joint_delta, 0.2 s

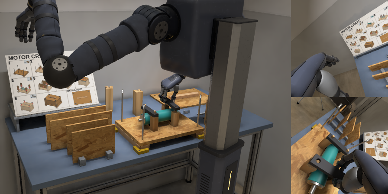R joints 45 69 -96 130 30 -31 6, 312 -170 156, 15 -6 -99, 29 96 -1, 20, tips 15 27 124, 24 63 125, 6 63 125, -10 43 56, -22 42 51. L joints 13 66 27 119 71 -100 17, 428 446 494, 0 0 -100, -100 0 0, 96, tips 15 12 123, 21 -106 124, 4 -106 125, -13 -107 122, -28 -104 102. Torso joints 847. Base. Camera -689 988 737, 66 -66 -35, -69 -72 4

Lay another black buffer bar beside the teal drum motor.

R490496500492489505505485t504523493i498489496m499487495r500500500l500500500 L499500502502501498501500 B500500500
